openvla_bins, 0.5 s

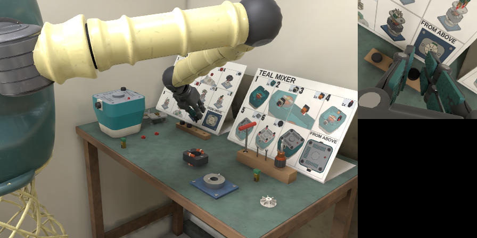R 73 -31 1463, 38 48 79, 83 20 -52, 21. Camera 1383, 0 -94 -35

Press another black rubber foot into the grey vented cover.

108 95 118 128 125 127 27
